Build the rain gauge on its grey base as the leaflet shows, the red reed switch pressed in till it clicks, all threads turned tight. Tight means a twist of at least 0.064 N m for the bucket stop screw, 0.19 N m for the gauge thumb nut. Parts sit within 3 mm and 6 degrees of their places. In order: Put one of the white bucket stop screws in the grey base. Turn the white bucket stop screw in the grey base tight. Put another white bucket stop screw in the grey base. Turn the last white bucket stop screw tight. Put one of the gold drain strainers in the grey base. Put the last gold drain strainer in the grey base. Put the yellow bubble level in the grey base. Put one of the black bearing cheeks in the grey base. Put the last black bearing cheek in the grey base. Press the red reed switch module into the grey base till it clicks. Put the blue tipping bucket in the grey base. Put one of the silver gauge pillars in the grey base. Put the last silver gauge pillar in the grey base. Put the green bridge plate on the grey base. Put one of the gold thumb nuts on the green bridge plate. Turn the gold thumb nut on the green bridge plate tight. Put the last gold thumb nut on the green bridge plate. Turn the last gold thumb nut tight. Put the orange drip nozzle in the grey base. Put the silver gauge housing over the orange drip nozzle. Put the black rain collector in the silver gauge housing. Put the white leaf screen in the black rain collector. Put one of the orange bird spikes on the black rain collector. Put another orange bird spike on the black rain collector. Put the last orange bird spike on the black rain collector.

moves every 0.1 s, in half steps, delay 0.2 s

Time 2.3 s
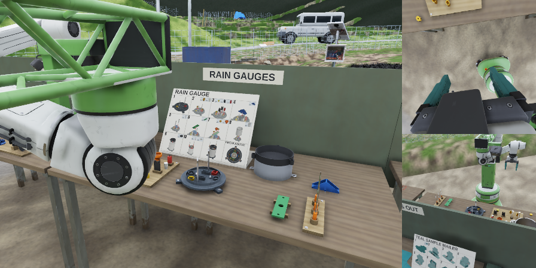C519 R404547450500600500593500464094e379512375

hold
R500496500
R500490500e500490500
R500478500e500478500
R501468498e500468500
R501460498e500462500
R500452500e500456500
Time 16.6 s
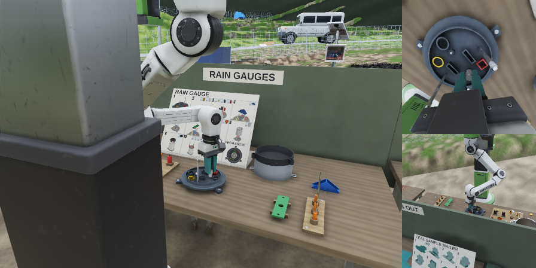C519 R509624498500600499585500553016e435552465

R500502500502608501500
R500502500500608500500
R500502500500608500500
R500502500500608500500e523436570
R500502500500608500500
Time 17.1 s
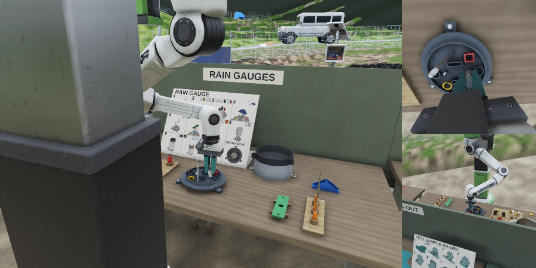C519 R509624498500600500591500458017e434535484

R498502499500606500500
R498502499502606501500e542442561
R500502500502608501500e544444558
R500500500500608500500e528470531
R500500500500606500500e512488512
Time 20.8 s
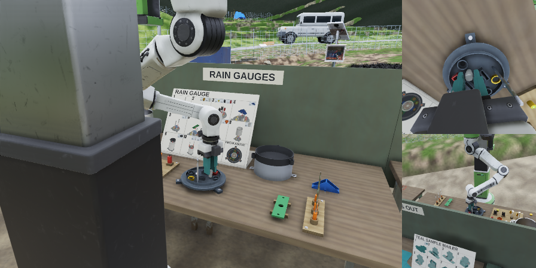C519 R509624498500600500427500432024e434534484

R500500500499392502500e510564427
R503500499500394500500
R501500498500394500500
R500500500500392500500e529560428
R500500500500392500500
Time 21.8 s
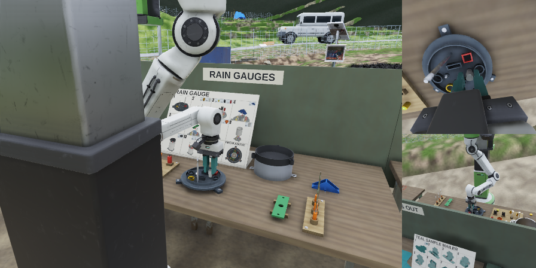C519 R509624498500600500593500463024e445567445

R500500500499394502500
R500500500499392502500
R500498500500392500500
R500498500500394500500e529512480
R500500500499406502500e509504495
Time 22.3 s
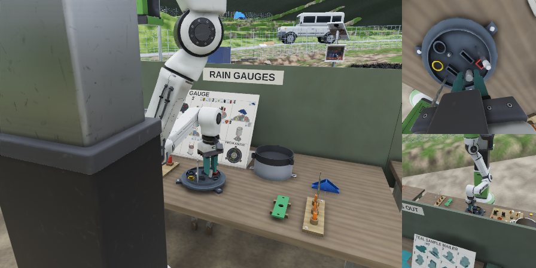C519 R509624498500600500581500559024e460576432

R500500500500426500500
R500500500500452500500e498498499
hold
R500500500500496500500
hold
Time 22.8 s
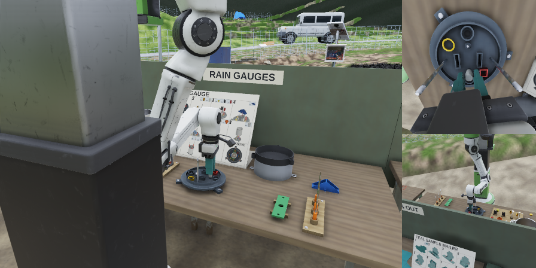C519 R509624498500600500526500597024e463578429

R500500500500500500490
hold
hold
hold
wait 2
R500498500502512501495
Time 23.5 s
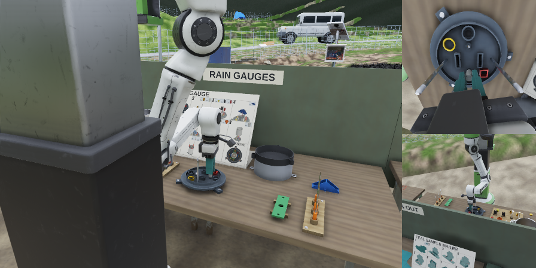C519 R509624498500600500525500597017e463578429

R500498500502534501500
R500498500500562500500
R500500500500588500500e459482532
R500500500500604500500
R500500500500608500500
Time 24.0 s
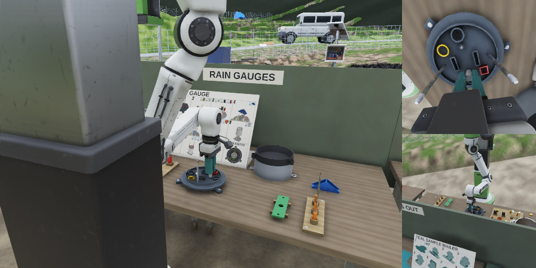C519 R509624498500600500556500583017e459576432

R500500500500608500500e444460553
R500500500500610500500
R500500500500610500500
R500500500500610500500e456450566
R500500500500610500500
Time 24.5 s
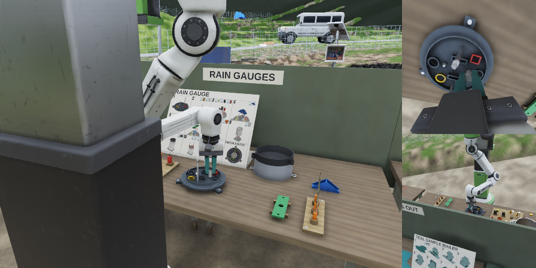C519 R509625498500600500600500496017e445567446

R500500500500608500500
R498500499500608500500
R498500499502610501500
R498500499502610501500
R498500499500610500500e496438571
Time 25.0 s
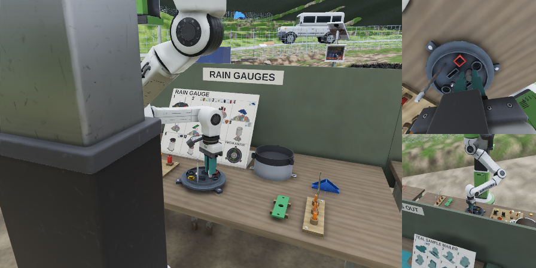C519 R509625498500600500549499413017e435551465

R498500499500610500500
R498500499502608501500
R498500499502608501500
R498500499500610500500
R498500499499610502500
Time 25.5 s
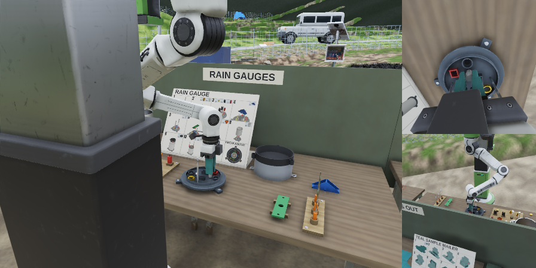C519 R509625498500600500451500413017e434534484

R498500499501610503500
R498500499502610501500e540446556
R498500499500610500500
R498498499500608500500e530468531
R500498500502608501500e509492509
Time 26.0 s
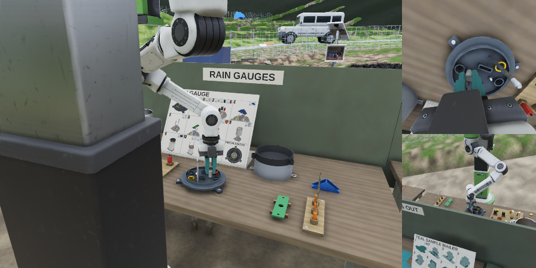C519 R509625498500600500400500497017e443517502

R500498500500598500500e497504496
R500498500500576500500e505494504
R500498500500546500500
R500498500500520500500
hold
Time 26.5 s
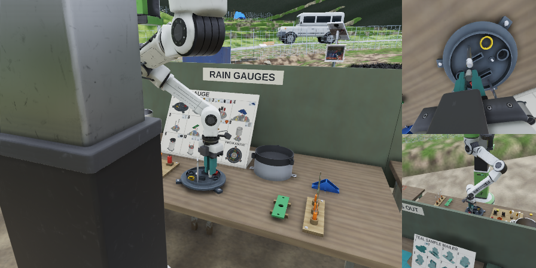C519 R509625498500600500432500573017e446513507

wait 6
R500496500500500500510
R500496500500500500507
hold
hold
hold
hold
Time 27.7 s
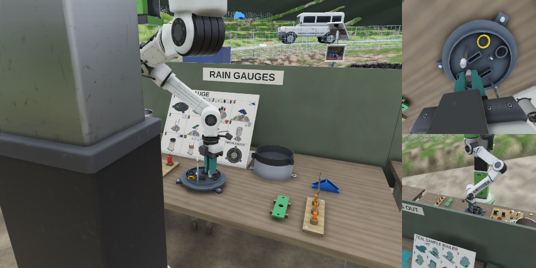C519 R509625498500600500435500576020e448511508

R498500499500488500500
R498500499500468500500
R501500498500440500500
R501500498500412500500e459554450
R500500500500396500500
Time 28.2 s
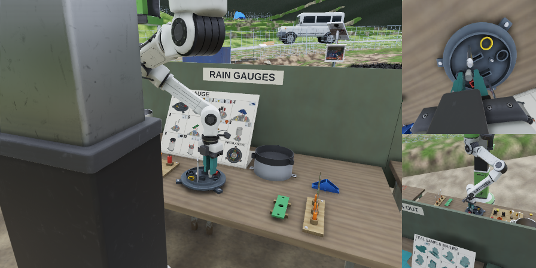C519 R509624498500600500423500564024e446513506

R500500500500392500500
R500500500500390500500
R500500500500390500500e477566432
R500500500501390503500
R502500501499390502500
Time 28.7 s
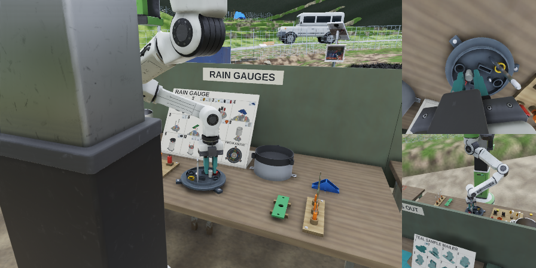C519 R509624498501600500404500473024e436528491

R502500501500390500500e495566425
R500500500502392501500
R501498498502392501500
R500498500500390500500
R500500500500390500500e525566423
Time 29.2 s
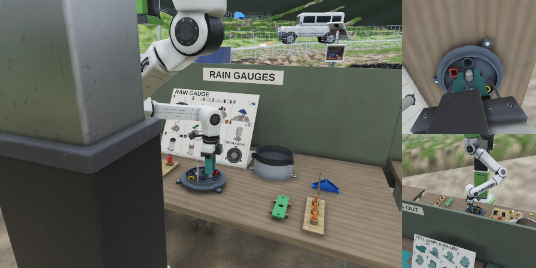C519 R509624498500600500473500404024e433545472

R500500500500392500500
R501500498500392500500
R500500500499390502500e545556431
R501500498499390502500
R501500498500390500500
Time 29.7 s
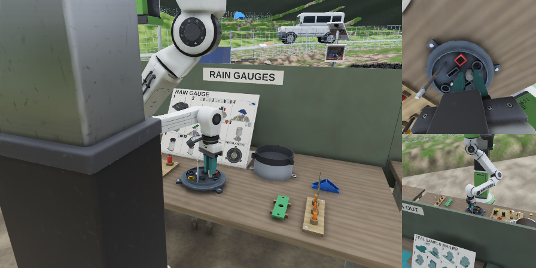C519 R509624498500600500569500427024e440562452

R500500500500392500500e556542442
R502498501500392500500
R502498501500390500500
R500500500499390502500e556528460
R500500500499392502500e541518473
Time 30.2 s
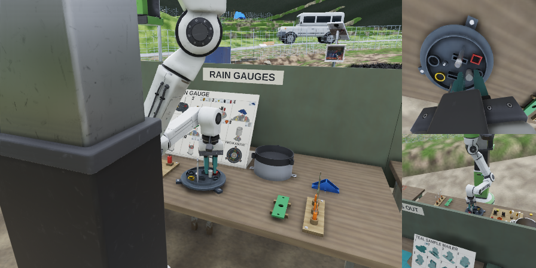C519 R509624498501600500598499521024e455574435

R500500500500392500500e522508486
R500500500500404500500e507504494
R500500500500424500500e499500502
R500498500500452500500e494498504
R500498500500480500500
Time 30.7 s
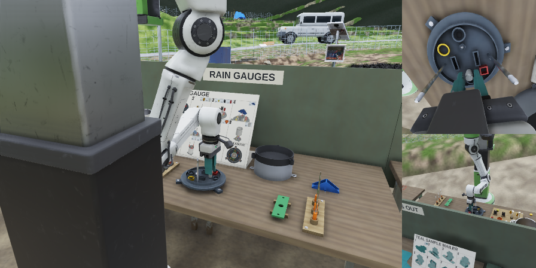C519 R509624498500600500540500592024e463578429

R500500500
R500500500500500500500
R500500500500500500490
hold
hold
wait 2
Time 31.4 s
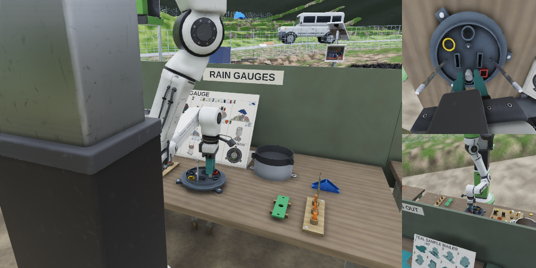C519 R509624498500600500525500597024e463578430

hold
R500500500500512500495
R500500500500534500500
R500500500500562500500
R500500500500588500500
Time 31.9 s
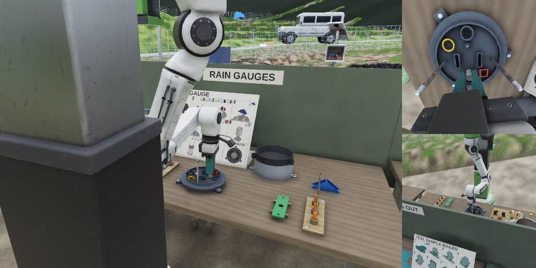C519 R509624498500600500532500595017e462578430

R500500500500604500500e448472540
R500500500500608500500
R500500500500608500500
R500500500500610500500
R500500500500610500500e451452563
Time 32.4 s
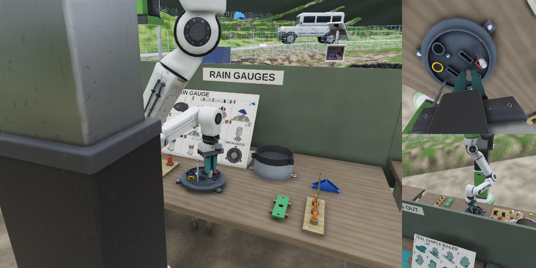C519 R509624498500600500593500537017e450571439

R500500500500610500500
R500500500502610501500
R500500500502610501500
R500500500500608500500
R500500500500608500500e482440571
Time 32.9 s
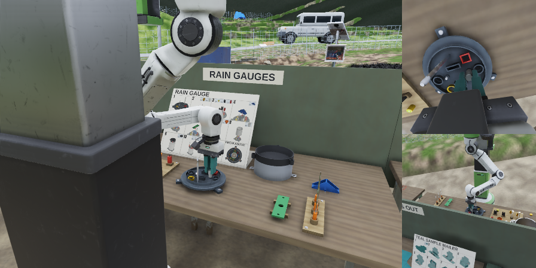C519 R509624498500600500579500439017e437557458

R500500500500610500500
R500500500500610500500
R500500500500610500500
R500500500502608501500
R498500499502608501500
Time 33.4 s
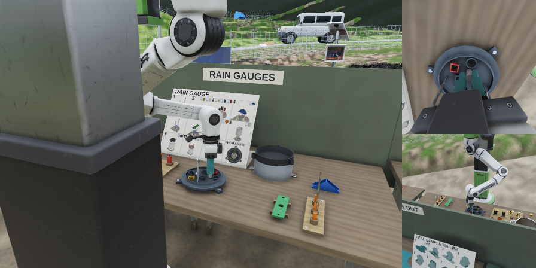C519 R509624498500600500489500401017e433540478

R498500499500610500500e521440563
R500500500500610500500
R500500500500610500500
R498500499500610500500
R498500499502610501500e538452546
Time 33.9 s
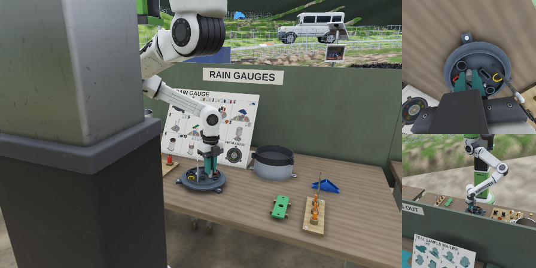C519 R509624498500600500410500457017e438523496

R498500499502608501500e520476523
R500500500500608500500e506496505
R500500500500596500500e501498503
R498500499500576500500e512486512
R498500499500548500500
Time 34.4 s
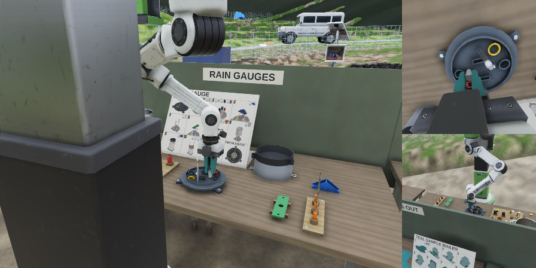C519 R509624498500600500416500554017e446513506

R498500499500520500500
hold
hold
R498500499499500502510
R498500499499500502508
hold
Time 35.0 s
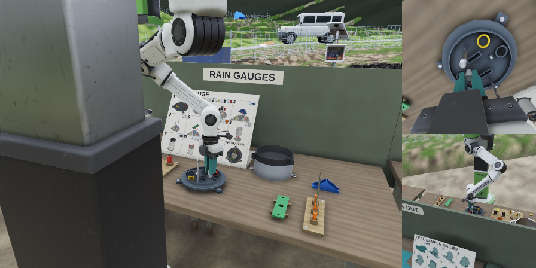C519 R509624498501600500435500576017e448511508

hold
hold
hold
R502498501500496500500
R502498501500476500500
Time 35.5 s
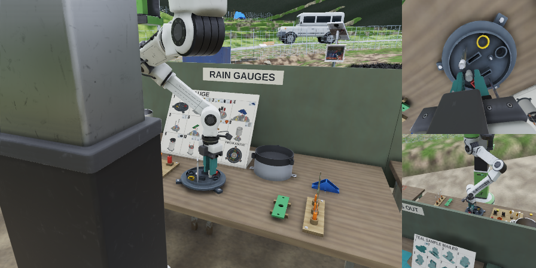C519 R509625498500600500436500576025e448511508

R500500500500454500500
R500500500500428500500e460544457
R501500498500408500500
R501500498502398501500
R500500500502398501500
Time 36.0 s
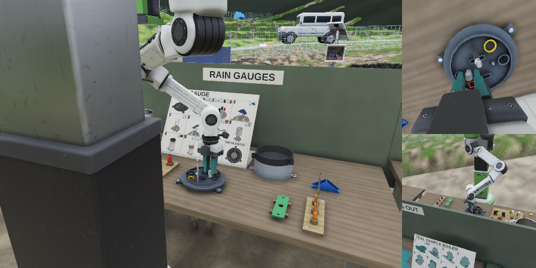C519 R509624498500600500414500552025e444516503

R500500500500398500500
R500500500500398500500e475562435
R500500500500398500500
R500498500500398500500
R500498500500398500500
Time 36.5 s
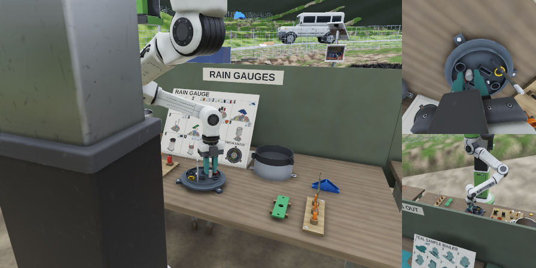C519 R509625498500600500408500460025e435532487

R500500500502398501500e502562430
R501500498499398502500
R501500498499398502500
R500500500500398500500
R500500500502398501500e527560429
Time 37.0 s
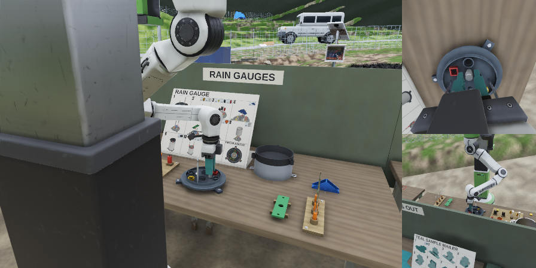C519 R509624498500600500480500402025e434548469

R500500500500398500500
R502500501500400500500
R500498500499418502500
R500500500499440502500e528530463
R500500500500468500500
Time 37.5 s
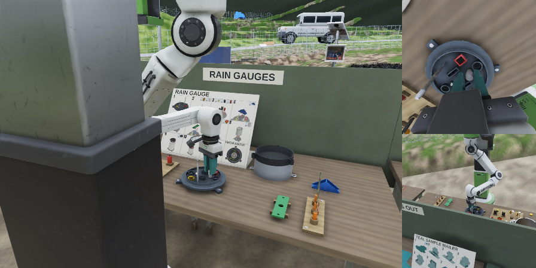C519 R509624498500600500568500427025e441563451

hold
hold
R500500500500500500489
hold
hold
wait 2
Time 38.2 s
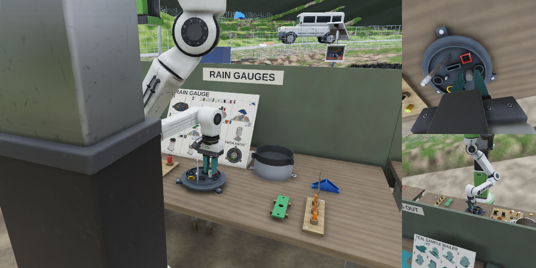C519 R509624498500600500586500449025e445567446

hold
R500500500500504500500
R500500500500522500500
R500500500500546500495
R500500500500574500500
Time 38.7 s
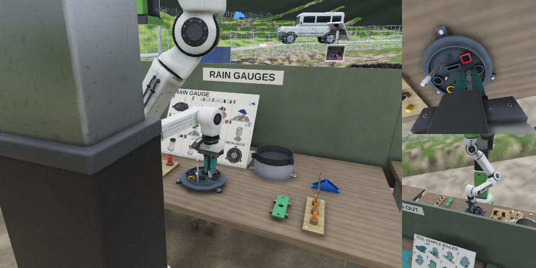C519 R509624498500600500585500448017e445567446

R498500499502596501500e464452558
R498500499502606501500
R498500499500608500500
R498500499500608500500e479440574
R498500499501606503500
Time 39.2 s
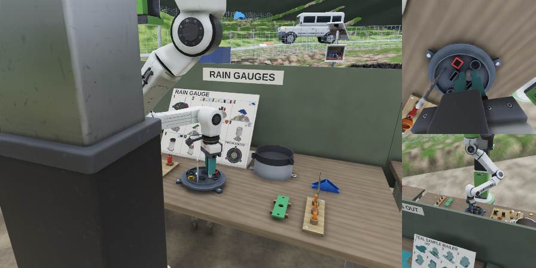C519 R509624498500600500531500405017e437556459

R498500499501606503500
R498500499500608500500
R498500499500608500500e505438566
R498500499502606501500
R498500499502606501500
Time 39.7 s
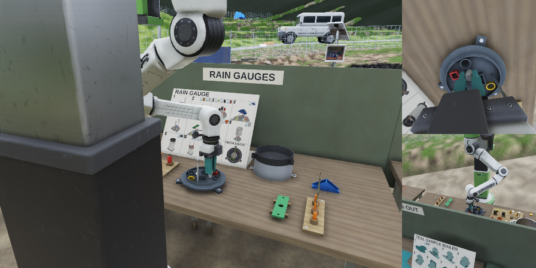C519 R509625498500600500436500423017e433539479

R500500500500608500500
R500500500499608502500e530442563
R500500500500604500500
R500500500500584500500
R500500500502564501500
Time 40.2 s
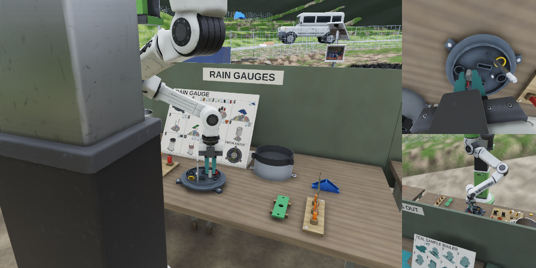C519 R509625498500600500401500513017e439522497

R500500500502548501500
R500500500500540500500
R500500500500538500500
R500500500500538500500
R500500500500538500500
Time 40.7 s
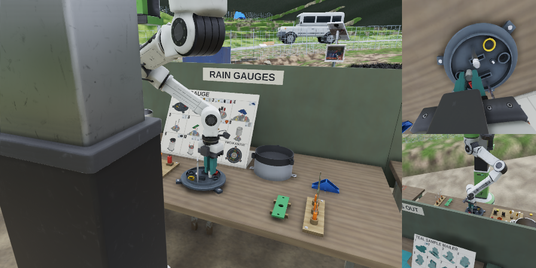C519 R509625498500600500424500565017e446513506

R500498500500534500500
R500498500500522500500
hold
hold
R500498500500510500500
